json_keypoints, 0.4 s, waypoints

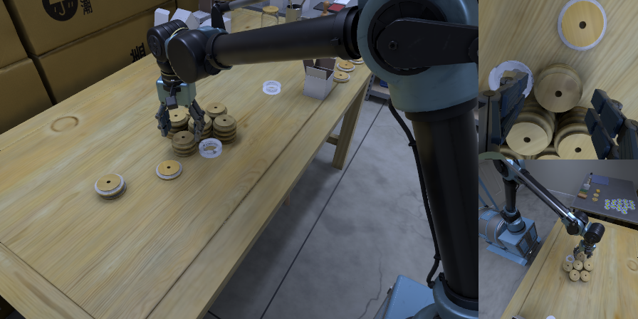R 1000 -156 73, 0 0 -100, 94 34 0, 82. Camera 475 381 641, 39 -62 -68, -84 -54 0
{"arm": {"points": [999.7, -156.3, 192.6, 952.0, -173.8, 72.5, 1048.1, -138.8, 72.7]}}

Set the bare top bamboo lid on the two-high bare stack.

{"arm": {"points": [977.7, -151.4, 256.9, 918.1, -173.4, 136.7, 1038.4, -129.6, 137.2]}}
